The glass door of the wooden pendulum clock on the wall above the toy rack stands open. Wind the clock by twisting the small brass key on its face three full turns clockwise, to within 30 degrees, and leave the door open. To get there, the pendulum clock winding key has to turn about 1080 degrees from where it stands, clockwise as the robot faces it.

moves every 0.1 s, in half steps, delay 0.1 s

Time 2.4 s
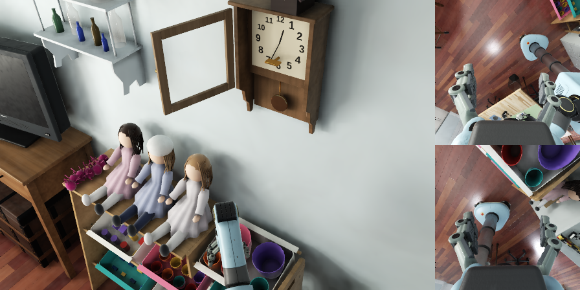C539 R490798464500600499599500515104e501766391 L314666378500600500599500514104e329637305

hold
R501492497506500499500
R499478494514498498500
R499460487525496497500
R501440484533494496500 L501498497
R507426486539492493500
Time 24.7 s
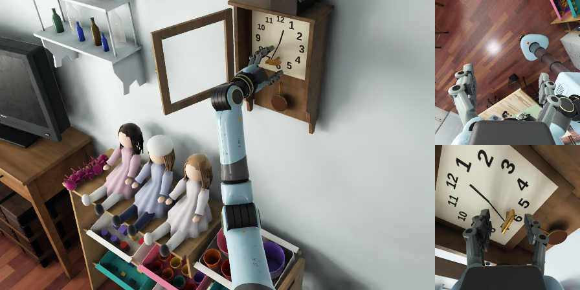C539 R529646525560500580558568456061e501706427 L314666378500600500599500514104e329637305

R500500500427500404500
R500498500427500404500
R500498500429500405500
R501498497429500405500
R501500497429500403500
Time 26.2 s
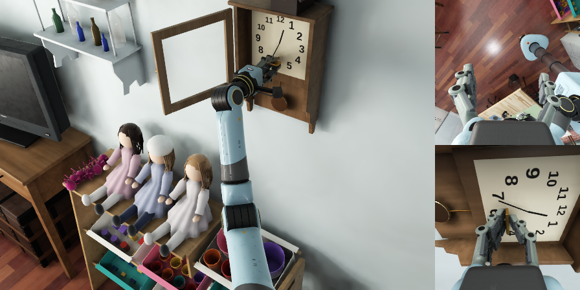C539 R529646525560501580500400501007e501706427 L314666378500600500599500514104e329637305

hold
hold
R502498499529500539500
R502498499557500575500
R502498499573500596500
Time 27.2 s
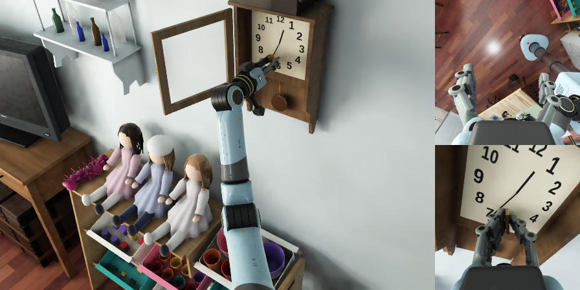C539 R529646525560501580578477442007e501706427 L314666378500600500599500514104e329637305

R502498499574500598500
R502498499574500598500
R502498499574500598500
R502498499573500596500
R502498499574500598500
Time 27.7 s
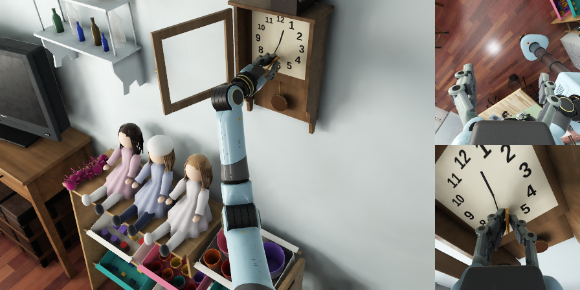C539 R529646525560501580555572458007e501706427 L314666378500600500599500514104e329637305

R502498499572502594500
R502498499561502580500
R502498499545502559540
R502498499527500534540
R502498499511500515540
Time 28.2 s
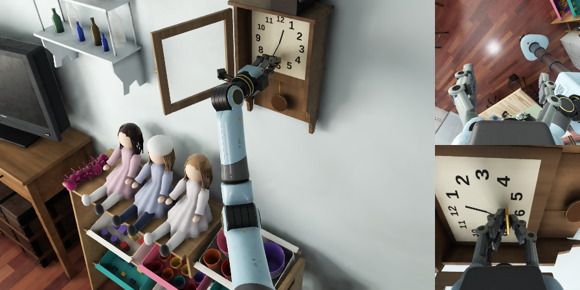C539 R530646525560501580501600499015e501706427 L314666378500600500599500514104e329637305

R500500500503502503540
R499500498500502500534
hold
hold
hold
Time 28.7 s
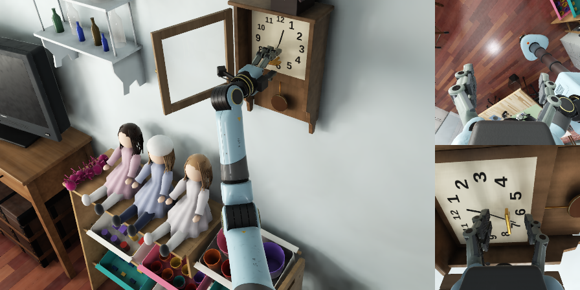C539 R529646525560501580499600500062e501705427 L314666378500600500599500514104e329637305

R502500499495500494500
R500500500472500462500
R500500500447500428500
R500498500431500408500
R502498499429500403500
R501498497427500404500
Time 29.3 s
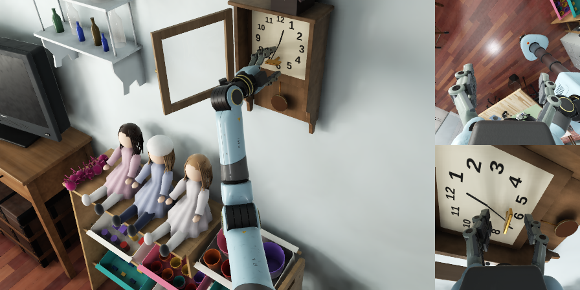C539 R529646525560501580546582465061e501705427 L314666378500600500599500514104e329637305

R501500497427500404500
R499498498428500406500
R500500500429500405500
R500500500429500403500
R502500499427500404500
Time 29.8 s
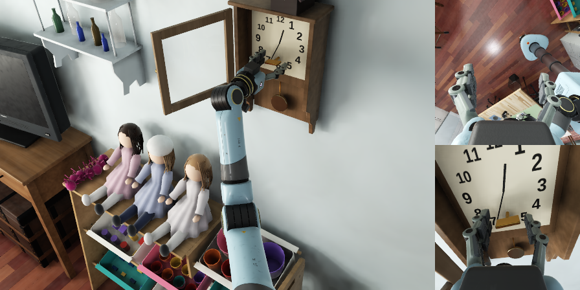C539 R529646525560500580580492440061e501706427 L314666378500600500599500514104e329637305

R502498499427500404500
R501498497429500405500
R501500497429500405500
R500500500430500407460
R500498500442500421460
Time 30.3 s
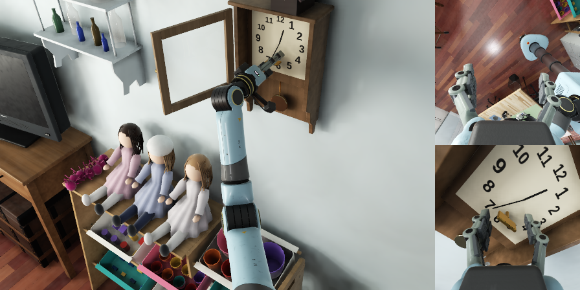C539 R529646525560500580535410474061e501706427 L314666378500600500599500514104e329637305

R500498500455500441460
R501498497476500467460
R501500497491500486460
R501500497499500498471
R500500500505500506500
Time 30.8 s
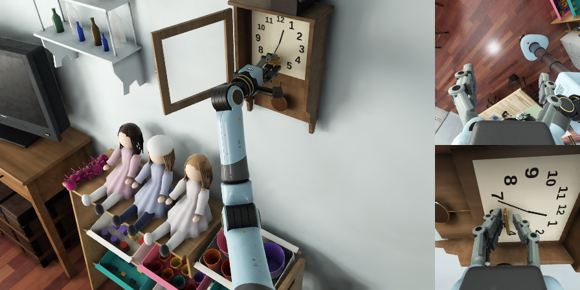C539 R529647525560500580500400501009e501706427 L314666378500600500599500514104e329637305

R500498500529500539500
R500498500556500573500
R500498500570500593500
R500498500573500596500
R500498500574500598500
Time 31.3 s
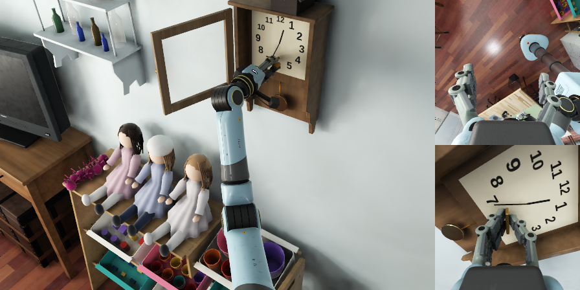C539 R530647525560500580546418466007e501706427 L314666378500600500599500514104e329637305

R500498500574500598500
R500496500574500598500
R500496500573500596500
R502496499573500596500
R502496499574500598500
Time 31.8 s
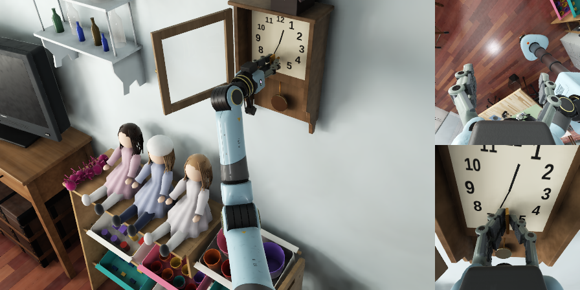C539 R529647525560501580580507440007e501706427 L314666378500600500599500514104e329637305

R502496499576500597500
R501498497576500597500
R501498497576500597500
R501498497572500594500
R501498497560500578500
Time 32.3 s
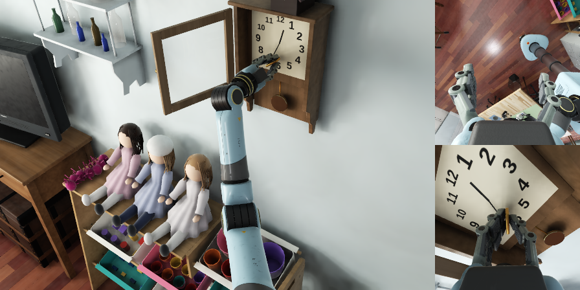C539 R529647525560501580534590474007e501706427 L314666379500600500599500514104e329637305

R502498499545500559500
R502498499527500534500
hold
hold
hold
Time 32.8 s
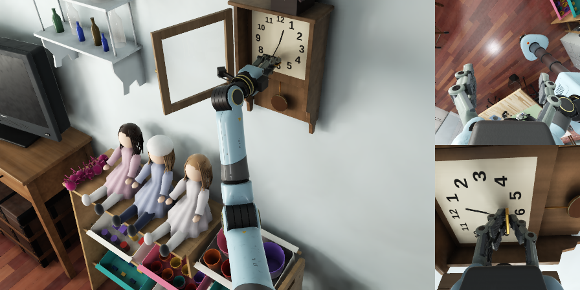C539 R529646525559501580500600499007e501706427 L314666378500600500599500514104e329637305

R501498497503502501518
hold
R501498497500500500500
R500500500
R500500500500500500500
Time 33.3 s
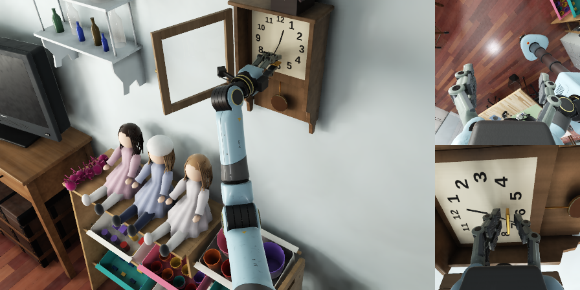C539 R529646525560500580500600500025e501706427 L314666378500600500599500514104e329637305

hold
R493500490500500500540
R483500473500500500540
R467500452500500500540
R453498436500500500540
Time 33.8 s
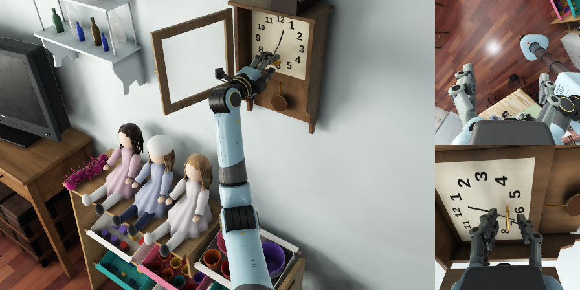C539 R526646521560500580500600500049e498709427 L314666378500600500599500514104e329637305

R445498429500500500540
R448498430500502500540
R456500439500502500527
R467500453
R480500472
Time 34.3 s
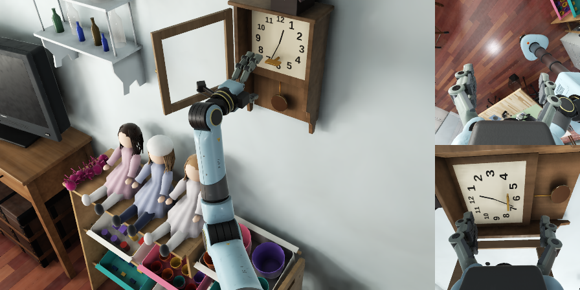C539 R515646506559500580500600500104e489716424 L314666378500600500599500514104e329637305

R491500486
hold
R502500499
hold
hold
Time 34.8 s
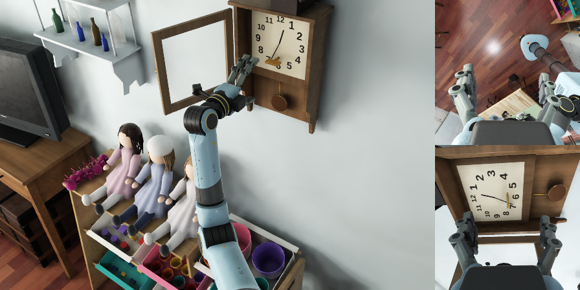C539 R513646503560500580500600500104e485717422 L314666378500600500599500514104e329637305

hold
hold
hold
hold
hold
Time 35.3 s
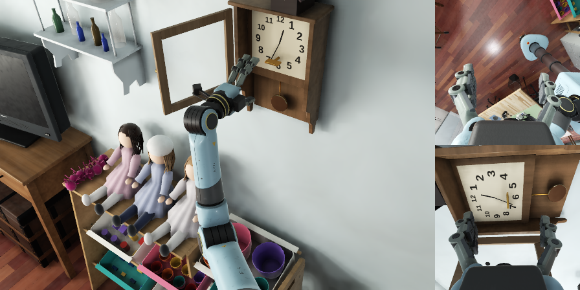C539 R513646503560500580500600500104e485717422 L314666378500600500599500514104e329637305

hold
hold
hold
hold
hold
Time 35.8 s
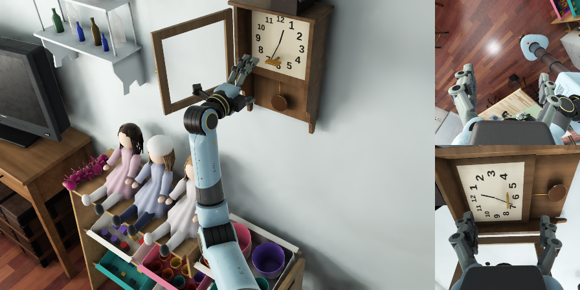C539 R513646503560500580500600500104e485717422 L314666378500600500599500514104e329637305

done
